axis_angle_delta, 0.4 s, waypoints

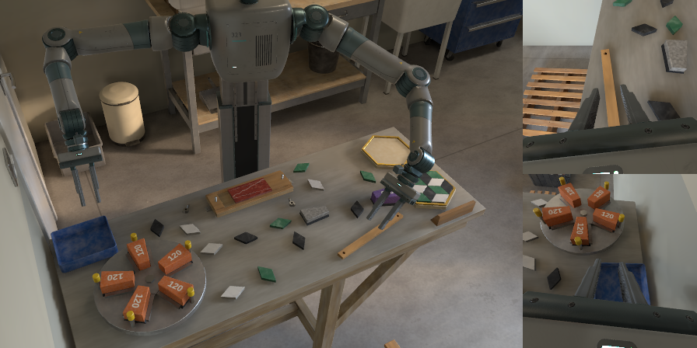R 579 -596 1063, 63 11 -77, 17 -99 0, 36. L 689 347 917, 32 -60 -73, -88 -48 1, 44. Base. Camera 1793 -266 2235, -72 13 -68, 17 99 1

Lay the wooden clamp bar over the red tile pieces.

right position: 0.0 0.0 0.0; rotation: 0.99 -0.15 0.07 0.1
left position: 0.7 -0.9 -4.7; rotation: 0.88 -0.43 0.20 0.8
base: 0.0 0.0 0.0
